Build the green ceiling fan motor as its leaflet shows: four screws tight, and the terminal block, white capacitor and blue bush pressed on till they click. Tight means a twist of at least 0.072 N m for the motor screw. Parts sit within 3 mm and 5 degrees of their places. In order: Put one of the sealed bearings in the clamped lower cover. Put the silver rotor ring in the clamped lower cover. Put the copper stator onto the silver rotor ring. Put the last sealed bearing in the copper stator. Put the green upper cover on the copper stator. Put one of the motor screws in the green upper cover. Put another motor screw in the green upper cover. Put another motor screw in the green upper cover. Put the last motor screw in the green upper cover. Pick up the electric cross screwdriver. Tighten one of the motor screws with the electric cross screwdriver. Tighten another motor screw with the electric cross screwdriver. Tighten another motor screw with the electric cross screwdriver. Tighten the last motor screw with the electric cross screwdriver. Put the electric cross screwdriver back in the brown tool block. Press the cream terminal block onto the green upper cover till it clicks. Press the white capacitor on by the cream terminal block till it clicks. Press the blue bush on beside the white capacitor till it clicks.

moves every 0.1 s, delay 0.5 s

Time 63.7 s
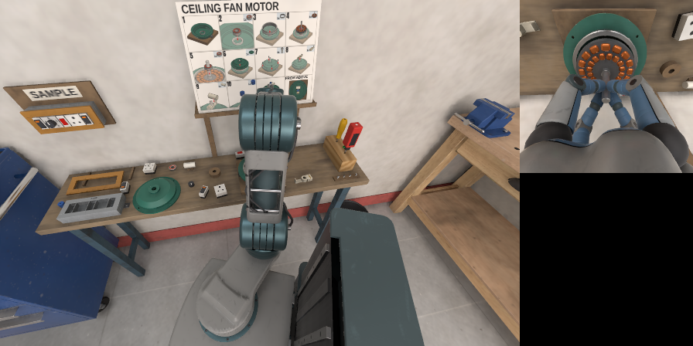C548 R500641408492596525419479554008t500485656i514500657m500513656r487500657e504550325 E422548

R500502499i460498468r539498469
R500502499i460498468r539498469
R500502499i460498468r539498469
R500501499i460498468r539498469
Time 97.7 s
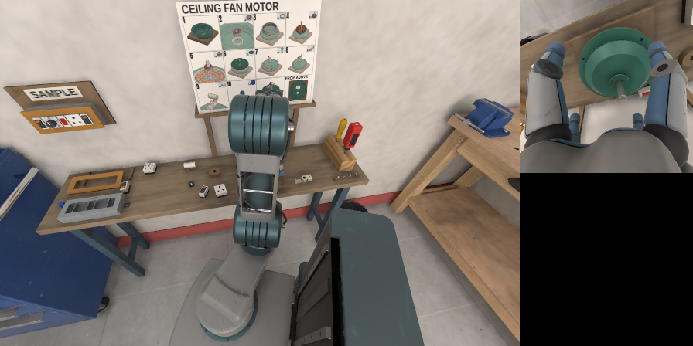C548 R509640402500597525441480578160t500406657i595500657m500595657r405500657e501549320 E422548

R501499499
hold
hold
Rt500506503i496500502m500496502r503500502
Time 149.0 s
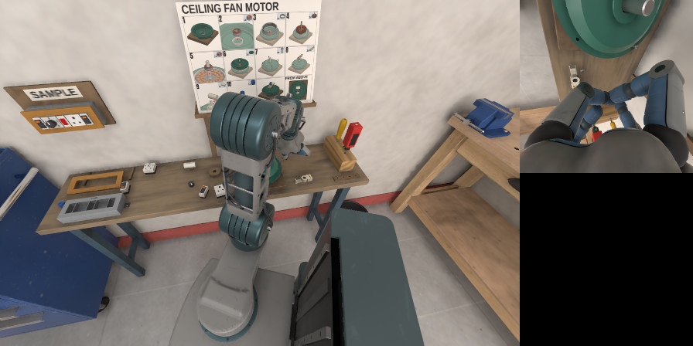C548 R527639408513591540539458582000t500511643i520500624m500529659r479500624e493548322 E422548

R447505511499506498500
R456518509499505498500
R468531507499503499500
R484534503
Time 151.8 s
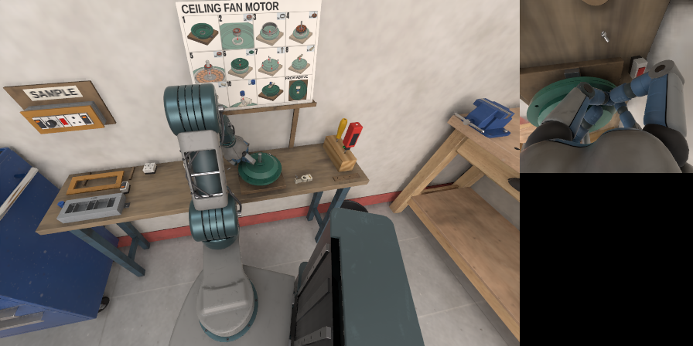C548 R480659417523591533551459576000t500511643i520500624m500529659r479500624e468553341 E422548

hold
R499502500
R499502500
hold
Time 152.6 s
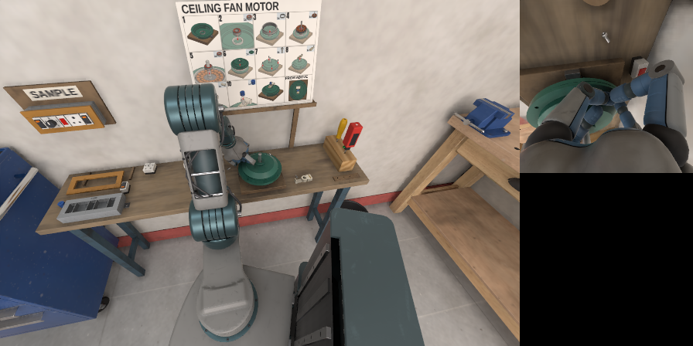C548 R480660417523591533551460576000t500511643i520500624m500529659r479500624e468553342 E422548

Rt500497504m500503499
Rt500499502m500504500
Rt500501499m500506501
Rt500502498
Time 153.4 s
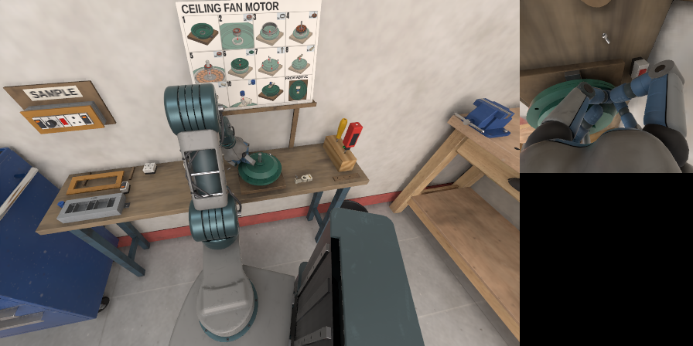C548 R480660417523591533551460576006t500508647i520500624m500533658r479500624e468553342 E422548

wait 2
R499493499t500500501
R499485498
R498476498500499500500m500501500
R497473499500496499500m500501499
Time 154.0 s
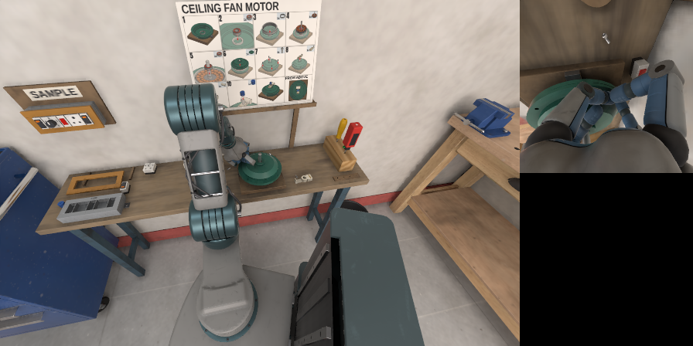C548 R480660417523591533551460576008t500510644i520500624m500537659r479500624e468553342 E422548

R494480499499490497500m500502499
R491492499498485496500
R490499499498483495500m500501499
R491499499498482495500
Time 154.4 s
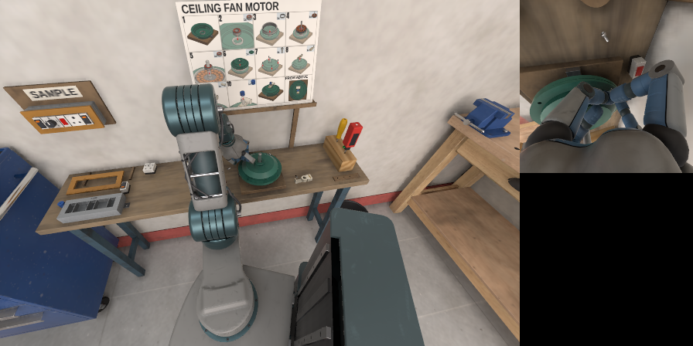C548 R480656417523591534551459576008t500510644i520500624m500537659r479500624e468552340 E422548

R490499498498482495500
R491499499498483495500
R490499499498483495500
R490499499498482496500e506499497
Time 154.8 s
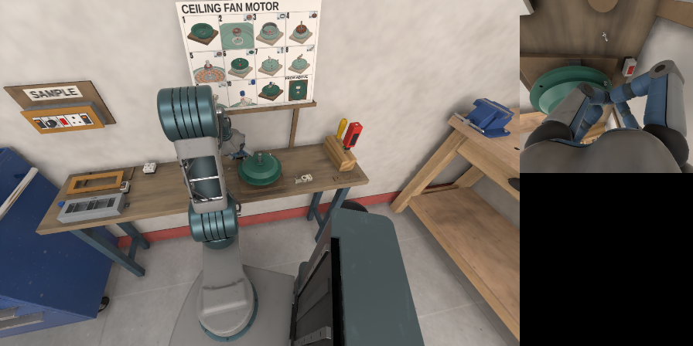C548 R477649416521591536537459583010t500510644i520500624m500539658r479500624e468550334 E422548

R491500498498482496500e507499498
R491500499498482496500
R490500499498482495500
R490500499498483495500
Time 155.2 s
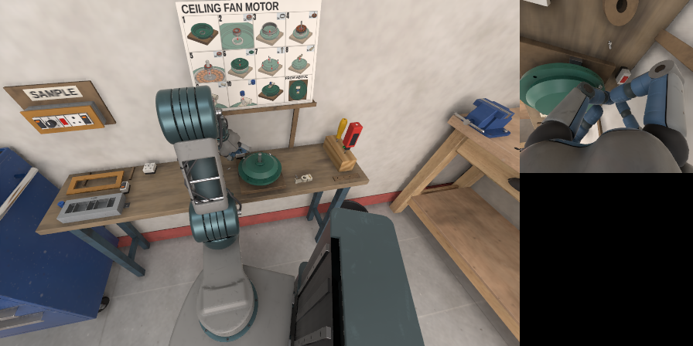C548 R473649416519591538511459591010t500510644i520500624m500539658r479500624e469550332 E422548

R491501499498483495500
R490501499498482496500
R490501498498483496500
R491500499498484496500
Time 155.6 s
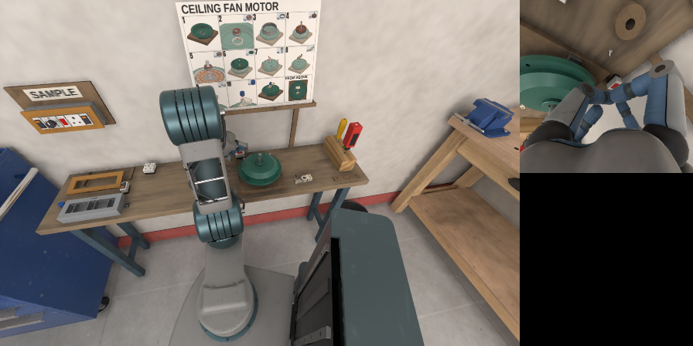C548 R468649415514591540485462591010t500510644i520500624m500539657r479500624e470550331 E422548

R492500499499486496500
R495500499499489497500
R497500499499493499500
R498500500499496499500
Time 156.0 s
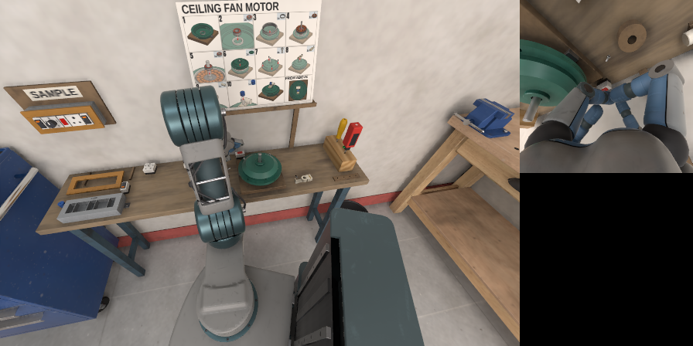C548 R464649415510591541459467585010t500510644i520500624m500539657r479500624e471549331 E422548

hold
R499500500
hold
hold
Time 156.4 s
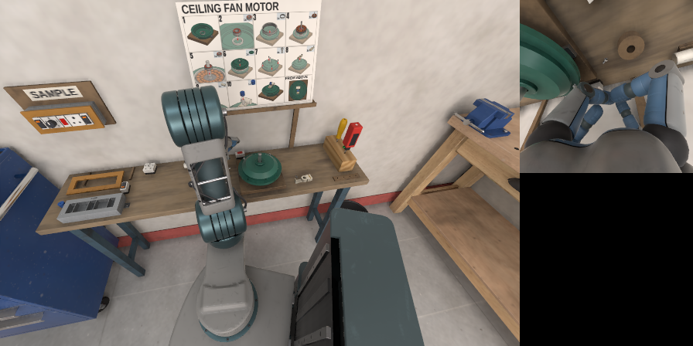C548 R461649414507591540443471577010t500510644i520500624m500539657r479500624e471549331 E422548

Rt500501500i500500504m500500501r500500504
Rt500506500i500500519m500496503r500500519
Rt500512501i500500535m500491509r500500535
Rt500519496i509500537m500489509r497500537
Ri506500525m500490506r497500525
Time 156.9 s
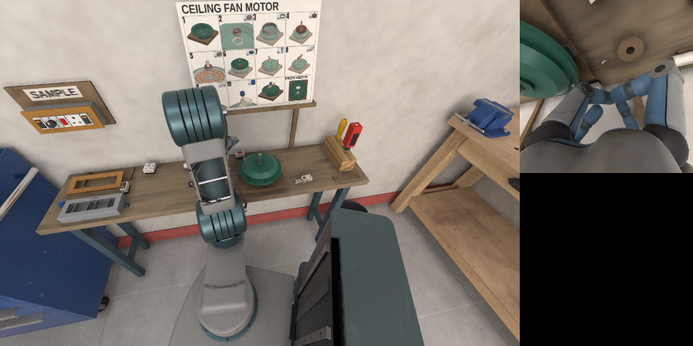C548 R461649414507591540441471575010t500510644i520500624m500539657r479500624e471549331 E422548

Rt500510494i502500511m500494502
Rt500507495m500494500r499500503
Rt500503497i490500498m500490498r512500497
Rt500494503i444500466m500441471r555500466
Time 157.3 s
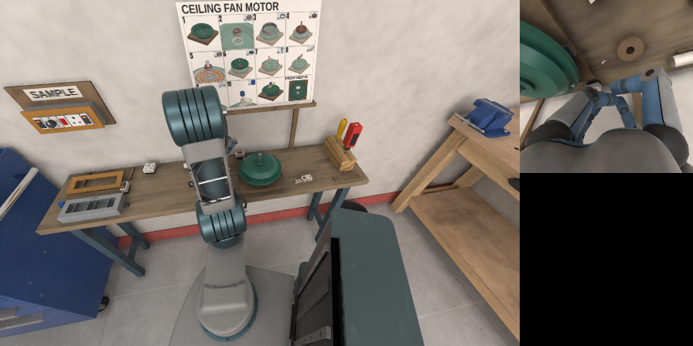C548 R461649415507591540441471575000t500518646i521500650m500535664r478500650e471549331 E422548

Rt500478511i426500399m500415407r573500400
Rt500469512i459500361m500437360r540500361
Rt500473510i473500356m500454351r527500355
Rt500471511i471500359m500458352
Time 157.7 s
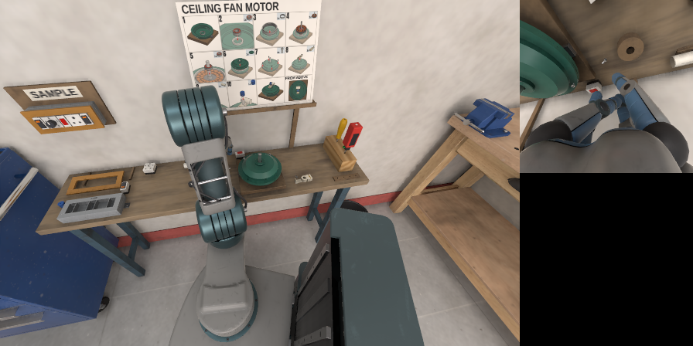C548 R461649414507591540441471575000t500524646i526500668m500536669r475500667e471549331 E422548

Rt500474513i469500361r527500356
Rt500477512
Rt500475514i470500362
Rt500478512i450500409m500439400r549500401
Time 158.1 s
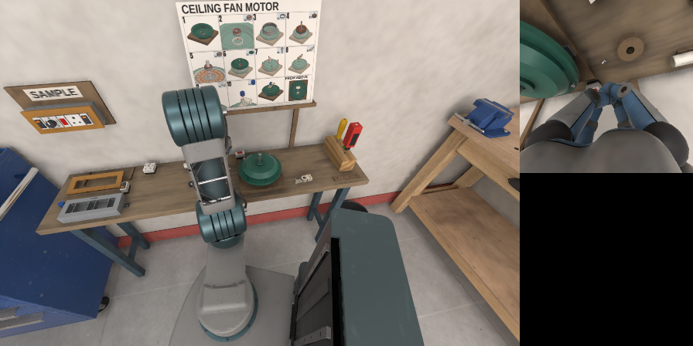C548 R461649414507591540441471575000t500513648i506500660m500519664r495500659e471549331 E422548

Rt500477513i463500462m500450455r542500454
Rt500475514i506500501m500493495r503500497
Rt500476515i508500502m500500498r492500503
hold
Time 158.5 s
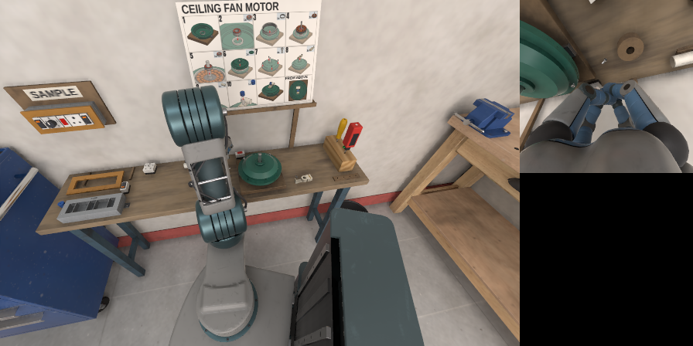C548 R461649414507591540441471575000t500511644i506500657m500516662r494500656e471549331 E422548

Rm500497497
Rr501500499
hold
hold
hold
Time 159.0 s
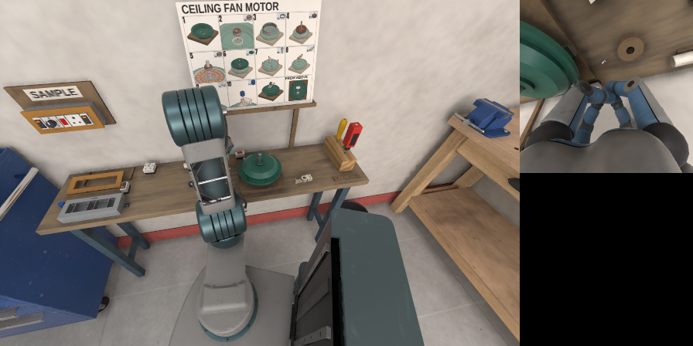C548 R461649414507591540441471575000t500502648i514500658m500516660r486500658e471549331 E422548

Rt500504500i495500500m500496500r504500500
hold
hold
Ri497500499
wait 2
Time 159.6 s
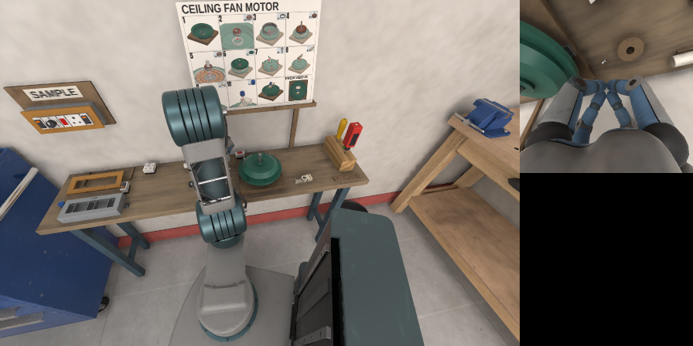C548 R461649414507591540441471575008t500487658i514500658m500513657r486500658e471549331 E422548

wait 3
R500502500501504500500
R499504500501508500500
R498507500502513499500
R498508500502516499500
R498509500503518499500
R498510500503518498500
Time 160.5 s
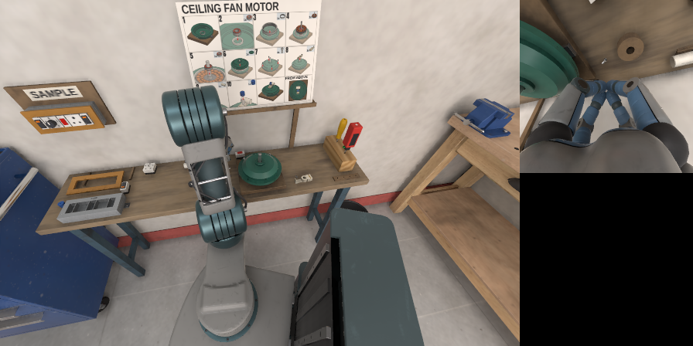C548 R461649414507591540441471575004t500489658i512500659m500512658r488500659e471549331 E422548

R498510500503518498500
R498509501502518498500
R499509501502517499500
R500511502502515499500
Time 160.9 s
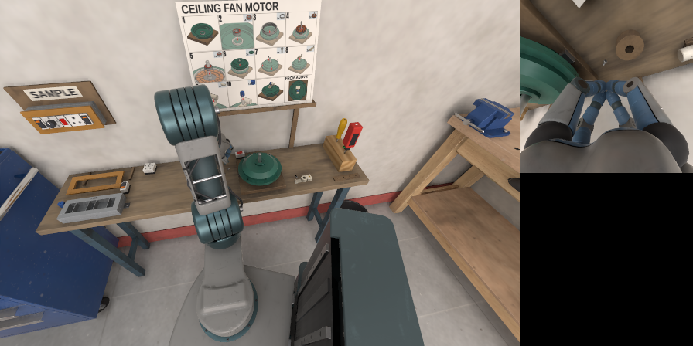C548 R461652415514590540454470584004t500489658i512500659m500512658r488500659e467550333 E422548

R503514505502510499500
R507517508501505499500
R509517509500502500500
R508515508
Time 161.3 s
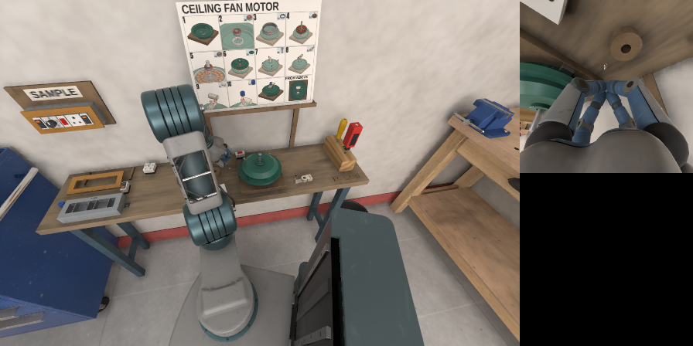C548 R460656415526589538477468592004t500489658i512500659m500512658r488500659e458552338 E422548

R507513507
R507512507
R505510505
R503507503
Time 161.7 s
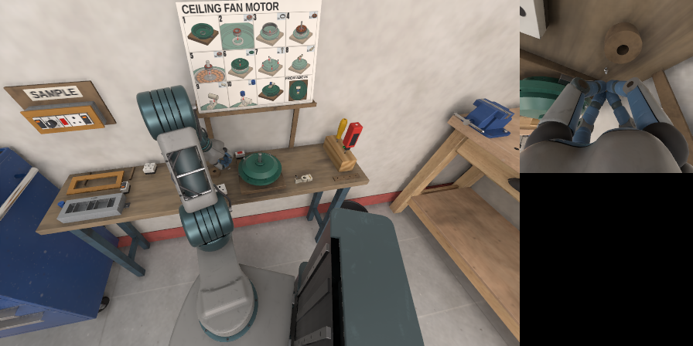C548 R462662417533587535491466594004t500489658i512500659m500512658r488500659e453556345 E422548

R502504501
R501501501
hold
hold
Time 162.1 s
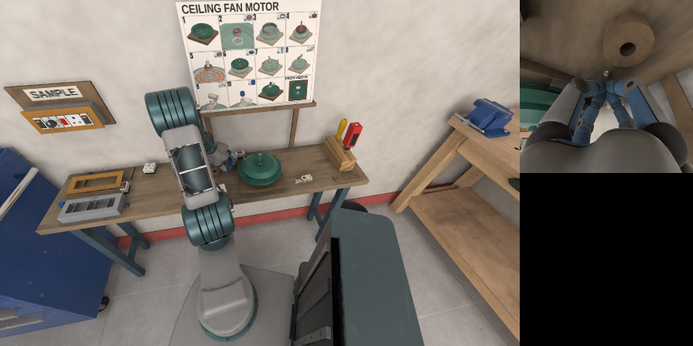C548 R465668420533588535492466594004t500489658i512500659m500512658r488500659e454559350 E422548

hold
R497502497500499500500
R495503494499497501500
R493502493498494502500
